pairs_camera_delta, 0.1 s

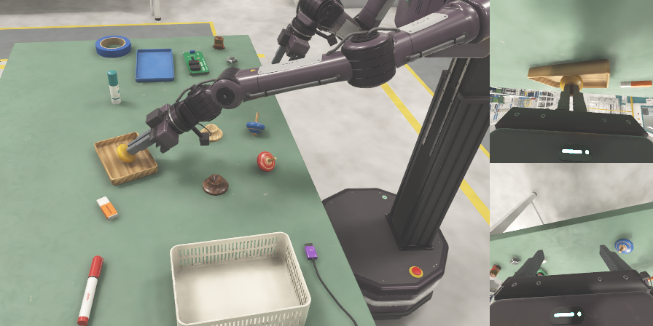R 95 -257 1276, -42 71 57, 7 65 -76, 110. L -261 -37 1072, -83 46 32, 7 66 -75, 6. Camera 727, 5 -76 -65

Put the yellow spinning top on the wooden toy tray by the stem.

R: position x=+0 y=+0 z=+0 | L: position x=+0 y=+0 z=+0 rotation rx=+0.0 ry=+0.1 rz=+0.0 grip=+38
